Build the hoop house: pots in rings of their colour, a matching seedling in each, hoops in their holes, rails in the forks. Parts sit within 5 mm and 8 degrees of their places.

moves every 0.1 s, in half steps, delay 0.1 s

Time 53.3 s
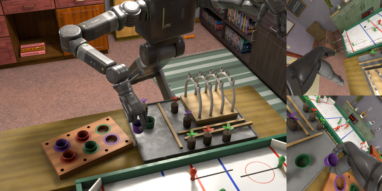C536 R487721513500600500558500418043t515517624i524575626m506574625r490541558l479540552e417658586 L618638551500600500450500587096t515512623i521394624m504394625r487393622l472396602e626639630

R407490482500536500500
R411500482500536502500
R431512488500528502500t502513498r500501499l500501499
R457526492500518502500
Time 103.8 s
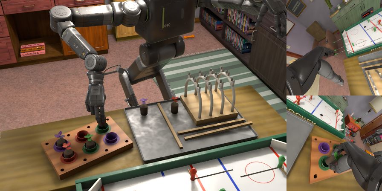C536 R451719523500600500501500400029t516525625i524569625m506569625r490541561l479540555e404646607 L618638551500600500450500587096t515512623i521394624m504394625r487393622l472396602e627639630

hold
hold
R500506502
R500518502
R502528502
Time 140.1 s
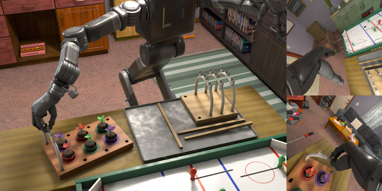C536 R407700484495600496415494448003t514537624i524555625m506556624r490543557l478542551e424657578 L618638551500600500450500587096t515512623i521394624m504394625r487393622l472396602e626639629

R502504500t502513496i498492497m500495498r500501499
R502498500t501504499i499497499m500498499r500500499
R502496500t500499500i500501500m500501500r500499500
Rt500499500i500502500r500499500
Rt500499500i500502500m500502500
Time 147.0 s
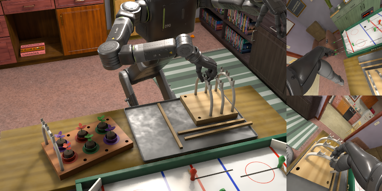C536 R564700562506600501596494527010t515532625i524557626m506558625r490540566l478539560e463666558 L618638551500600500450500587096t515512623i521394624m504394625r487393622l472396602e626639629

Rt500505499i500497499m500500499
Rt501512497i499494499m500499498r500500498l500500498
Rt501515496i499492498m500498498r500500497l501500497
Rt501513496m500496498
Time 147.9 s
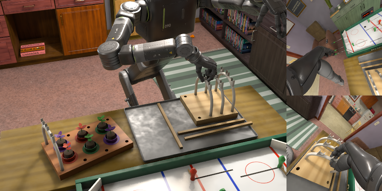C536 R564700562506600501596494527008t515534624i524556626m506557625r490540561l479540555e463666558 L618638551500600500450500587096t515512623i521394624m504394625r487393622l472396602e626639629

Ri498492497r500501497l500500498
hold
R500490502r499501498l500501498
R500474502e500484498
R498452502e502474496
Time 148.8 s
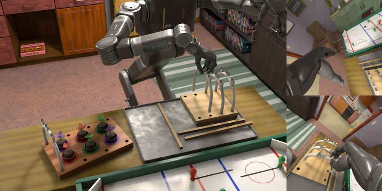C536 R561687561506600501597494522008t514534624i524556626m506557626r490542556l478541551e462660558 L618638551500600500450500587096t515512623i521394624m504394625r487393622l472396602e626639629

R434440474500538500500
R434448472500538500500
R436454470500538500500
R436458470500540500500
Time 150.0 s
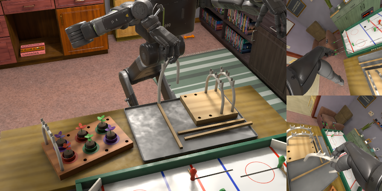C536 R521663542505600497582494442008t515533624i524556626m506557625r490543556l478541551e430649573 L618638551500600500450500587096t515512623i521394624m504394625r487393622l472396602e626639630

R434482472500540502500
R436484472500538502500
R436488472498538500500
R436490472498540500500
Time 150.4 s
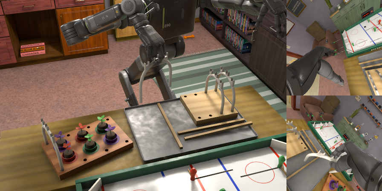C536 R507660535504600496562494422008t515533624i524556626m506557625r490543556l478541551e424649578 L618638551500600500450500587096t515512623i521394624m504394625r487393622l472396602e626639630

R436494472500540502500
R436496470500540502500t502512497m500497499
R436498470500538500500
R436502472500538500500
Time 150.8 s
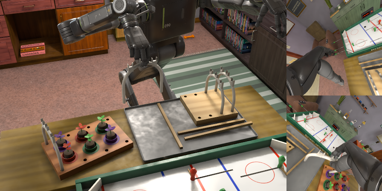C536 R494660529503600494538494408008t515533624i524556626m506557625r490543556l478541551e420649582 L618638551500600500450500587096t515512623i521394624m504394625r487393622l472396602e626639630

R436504472500540502500
R434508472500540502500
R436510472500538500500
R436512472500540500500
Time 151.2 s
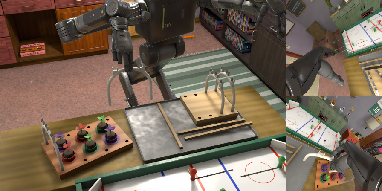C536 R480661522501600494511494401008t515533624i524556626m506557625r490543556l478541551e417650585 L618638551500600500450500587096t515512623i521394624m504394625r487393622l472396602e626639630

R436514472498540500500
R436516472500540502500
R436520472500540502500
R436522470500538502500
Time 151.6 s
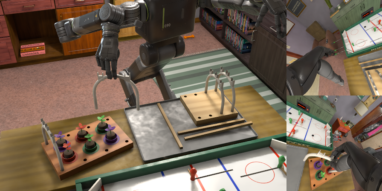C536 R467665516499600494483494402008t515533624i524556626m506557625r490543556l478541551e415651588 L618638551500600500450500587096t515512623i521394624m504394625r487393622l472396602e626639630

R434526470498538500500
R436526472498540500500
R436530472500540500500
R436532472500540502500
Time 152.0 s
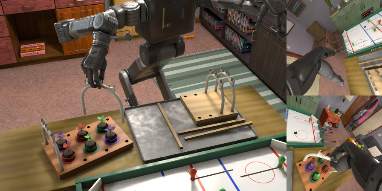C536 R453671509498600495456494410008t515533624i524556626m506557625r490543556l478541551e414651589 L618638551500600500450500587096t515512623i521394624m504394625r487393622l472396602e626639630

R436536470500540502500
R436538472500538500500
R436542472500538500500
R436548472498538502500
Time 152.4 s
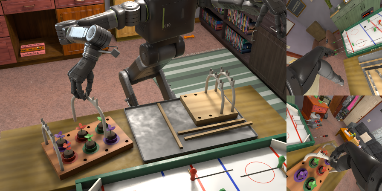C536 R439679503497600496433495426008t515533624i524556626m506557625r490543556l478541551e415652588 L618638551500600500450500587096t515512623i521394624m504394625r487393622l472396602e627639630

R440554472498538502500
R452554478498530500500
R469548487500520500500e507502491
R484530497500510502500e503498494
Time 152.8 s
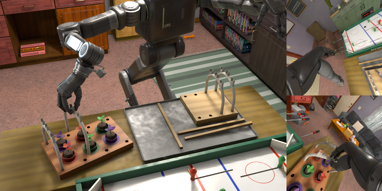C536 R428691497495600497417494444008t515533624i524556626m506557625r490543556l478541551e417654585 L618638551500600500450500587096t515512623i521394624m504394625r487393622l472396602e627639630

R496512502
hold
hold
hold
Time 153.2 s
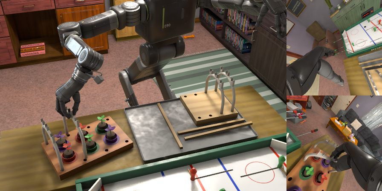C536 R427694497494600497416494446008t515533624i524556626m506557625r490543556l478541551e418654584 L618638551500600500450500587096t515512623i521394624m504394625r487393622l472396602e627639630

hold
hold
R502494502
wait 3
R502498502500504498500
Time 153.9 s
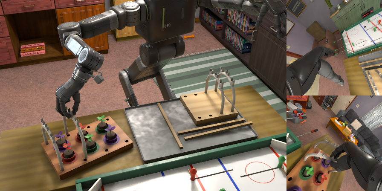C536 R427694497494600497416494446008t515533624i524556626m506557625r490543556l478541551e418654584 L618638551500600500450500587096t515512623i521394624m504394625r487393622l472396602e627639630

R500500502500506498500
R500500502500508500500t503511497i498491497
R500500502500508500500
R502504502
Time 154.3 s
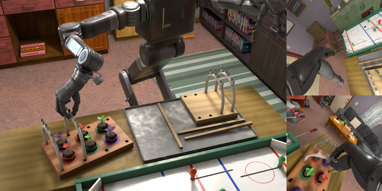C536 R427694496495600497414494449008t515533624i524556626m506557625r490543556l478541551e419654584 L618638551500600500450500587096t515512623i521394624m504394625r487393622l472396602e627639630

R500506502500502500500
R500508504
R500506504
R502504504
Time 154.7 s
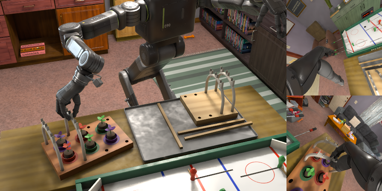C536 R427696496495600498413495451008t515533624i523556626m506557625r490543556l478541551e419654583 L618638551500600500450500587096t515512623i521394624m504394625r487393622l472396602e627639630

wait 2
R500498502
hold
Rt502506498i499496498m500498499
Rt499500500i500499500m500499500
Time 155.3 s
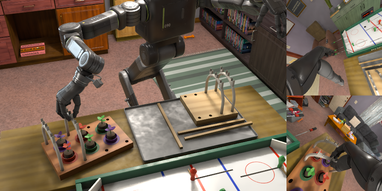C536 R427697496495600498413495451009t515533624i523556626m506557625r490543556l478541551e419654583 L618638551500600501450500587096t515512623i521394624m504394625r487393622l472396602e627639630

R502496502t500499500i500501500m500501500
Rt500499500i500502500m500502500
R500492502t501498500i500503500m500503500
R500488504t501497500i500503500m500503500
R502486504t500502500i500494500m500495500r500497511l501498509
Rt500502500i500494500m500495500
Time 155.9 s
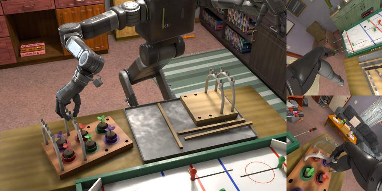C536 R427696496495600498413495451015t515529625i523559626m507560625r490543556l478541551e419654583 L618638551500600501450500587096t515512623i521394624m504394625r487393622l472396602e627639630

Ri500493499m500495500r500498509
R500498502i500495499m500495500
Rt500505499m500498499
Rt501513497i499494498m499496498r500501498l500500498
Rt502521493i498492496m499494496r500500497
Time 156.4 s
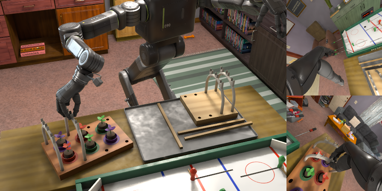C536 R427695496495600498413495451006t515531625i524552626m507553625r490540566l479539560e419654583 L618638551500600500450500587096t515512623i521394624m504394625r487393622l472396602e627639630

Rt502521492i497490495m499492495l501500497
Rt502521492i497488495m499491495r500500497l501500497
Rt502520493r500500497
Rr500500497l500500498
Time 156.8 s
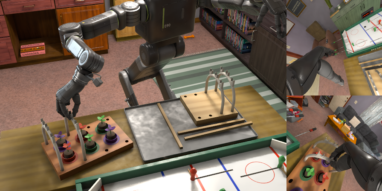C536 R427696496495600498413495451003t515534624i525552625m506553624r490540562l479540556e419654583 L618638551500600501450500587096t515512623i521394624m504394625r487393622l472396602e627639630

Rm500491496r500500497l500500498
R502500502
R500506502m500492496r500501497l500501498
R500512502
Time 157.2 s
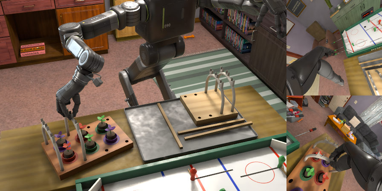C536 R427696496495600498413495451003t515534624i526551625m506553625r490540560l479540554e419654583 L618638551500600500450500587096t515512623i521394624m504394625r487393622l472396602e627639630

R500518504
R500520502i495489495r499501498l500501498
R498520502
R498514502
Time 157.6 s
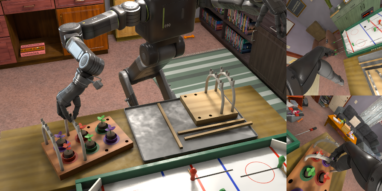C536 R427699496495600497413494451003t515534624i525551625m506553625r490541557l479541552e419655583 L618638551500600500450500587096t515512623i521394624m504394625r487393622l472396602e626639630

R500508504t503521492r500502499
hold
R500506504500500500500
hold
R500504504t502516495i497491497m500494498
R500500504t501505499i499497499m500498499
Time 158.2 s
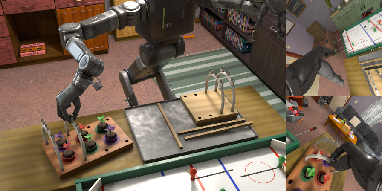C536 R426700496495600497413494451003t515534624i524551625m506553625r490543556l478541551e419655583 L618638551500600500450500587096t515512623i521394624m504394625r487393622l472396602e626639629

R500496504t500499500i500501500m500501500
Rt500499500
Rt500499500i500502500m500502500
Rt500498500i500502500m500502500
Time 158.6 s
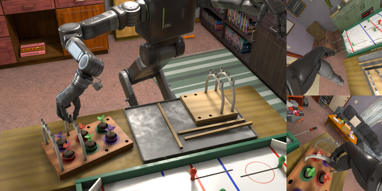C536 R426700496495600497413495451007t514532625i524553626m506555625r490543556l478541551e419655583 L618638551500600501450500587096t515512623i521394624m504394625r487393622l472396602e626639629

R502494504t500495500i501509501m500508500r500499501l500499501
R502478502t500492500i500513500m500509500r500499502l501498503
R504456502500498500500t501496499i500510499m500508500r500498506l500498505
R517434510500490500500t501500500i499505499r500499504
R536420519500482500500i500502500m500503501r500497504
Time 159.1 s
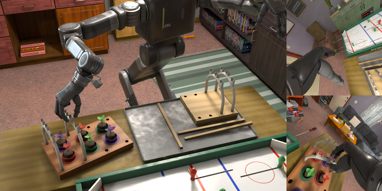C536 R426696496495600498413495451023t515526624i524564626m506563625r490542558l479540554e419654583 L618638551500600500450500587096t515512623i521394624m504394625r487393622l472396602e627639630

R554428529500472500500t500501500m500502500r500498503l501500502
R565446534500464500500i500501500r500499503
R569460534500460500500r500500502l501500502
R569468534500460500500r500500502l500500502
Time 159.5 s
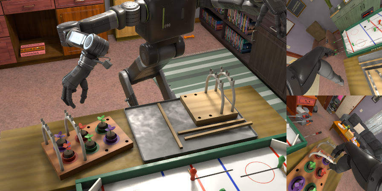C536 R436682501496600496424494436024t515527624i524566626m506566625r490539563l479539557e417653585 L618638551500600500450500587096t515512623i521394624m504394625r487393622l472396602e627639630

R571472535500460500500r500500502
R571474537500462498500r500501501l500500502
R571474537500462498500r500501501
R571476537500462500500
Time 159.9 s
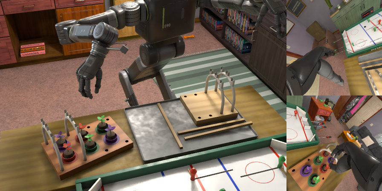C536 R451677508497600495444494417024t515527624i524566625m506566625r490539565l479539559e415652588 L618638551500600501450500587096t515512623i521394624m504394625r487393622l472396602e626639630

R571478537500460500500
R571478537500460500500
R571480535500460500500
R571482535500460498500
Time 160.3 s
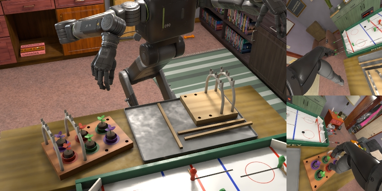C536 R465673514498600494469494405024t515527624i524566625m506566625r490540566l479539560e415652588 L618638551500600501450500587096t515512623i521394624m504394625r487393622l472396602e626639630

R571486537500460498500
R569486536500460500500
R569488534500462500500e509492489 Le500500500
R571488535500462500500
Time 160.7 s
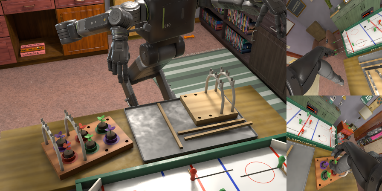C536 R479670521500600494497494400024t515527624i524566625m506566625r490540566l479539560e416651586 L618638551500600501450500587096t515512623i521394624m504394625r487393622l472396602e626639630

R569490536500462500500
R571494537502460500500
R571494535500460498500
R571494535500460498500
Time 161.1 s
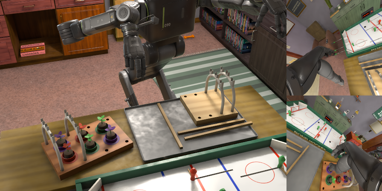C536 R494669528501600494525494403024t515527624i524566625m506566625r490540566l479539560e419650583 L618638551500600500450500587096t515512623i521394624m504394625r487393622l472396602e626639630

R569496536500462500500
R571498537500462500500e522492478 Le500500500
R571500535500460500500
R569500534500460500500
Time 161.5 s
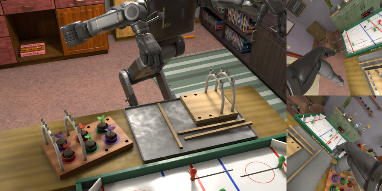C536 R509668535503600495550494414024t515527624i524566625m506566625r490540566l479539560e424650578 L618638551500600500450500587096t515512623i521394624m504394625r487393622l472396602e626639630

R569504536500460498500
R569504536500462498500
R571506535500462500500
R571508535500462500500e539498471
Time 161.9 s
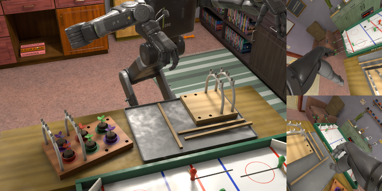C536 R523669541504600496572494431024t515527624i524566625m506566625r490540566l479539560e430650573 L618638551500600500450500587096t515512623i521394624m504394625r487393622l472396602e626639630

R571510535500460500500
R569510534500460498500
R569510534500462498500
R569514536500462500500
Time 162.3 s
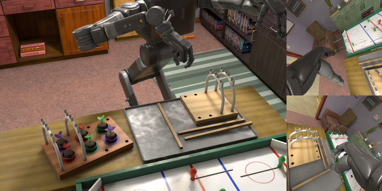C536 R537672548505600497589495454024t515527624i524566625m506566625r490540566l479539560e440650566 L618638551500600501450500587096t515512623i521394624m504394625r487393622l472396602e626639629

R569514536500462500500
R571516535500462498500
R571518535500460498500
R569522534498460500500
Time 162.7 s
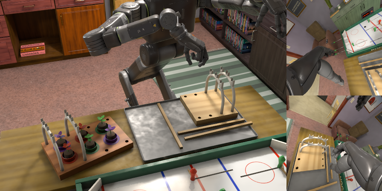C536 R552675555506600499598494480024t515527624i524566625m506566625r490540566l479539560e451652561 L618638551500600500450500587096t515512623i521394624m504394625r487393622l472396602e626639629

R569524534498462500500e568510482
R569526534500462500500
R569532534500462500500
R563538532500466498500
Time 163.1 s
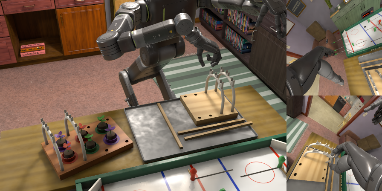C536 R566680561505600500600495508024t515527624i524566625m506566625r490540566l479539560e465655557 L618638551500600500450500587096t515512623i521394624m504394625r487393622l472396602e626639629

R546540524500474498500
R527538516500484500500
R509522507
hold
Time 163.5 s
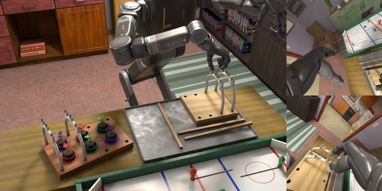C536 R576689566505600502596494527024t515527624i524566625m506566625r490540566l479539560e476660556 L618638551500600500450500587096t515512623i521394624m504394625r487393622l472396602e626639629

hold
hold
hold
hold
hold
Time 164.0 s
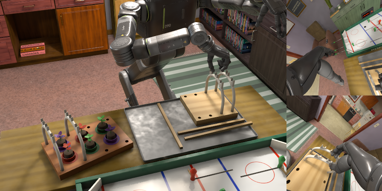C536 R577690566505600502596494528024t515527624i524566625m506566625r490540566l479539560e476661556 L618638551500600500450500587096t515512623i521394624m504394625r487393622l472396602e626639629

hold
R498500504
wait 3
R502508500
R502522500
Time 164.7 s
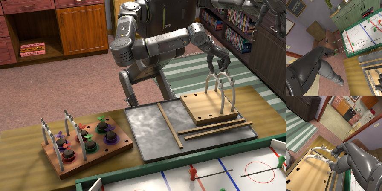C536 R576690566505600502596494528024t515527624i524566625m506566625r490540566l479539560e476661556 L618638551500600500450500587096t515512623i521394624m504394625r487393622l472396602e626639629

R502534500500502500500
R500540502t500502500i500497500m500498500
R500536502t500504500i500495500m500496500
R500528502e496508502
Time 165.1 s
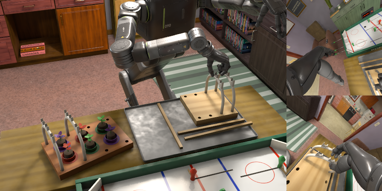C536 R577696566505600502596494527024t515527624i524566625m506566625r490540566l479539560e476664556 L618638551500600500450500587096t515512623i521394624m504394625r487393622l472396602e626639629

R500512502t500504500i500495500m500496500
Rt500503500i500495500m500496500
Rt500503500i500495500m500496500
R500498502t500503500i500495500m500496500
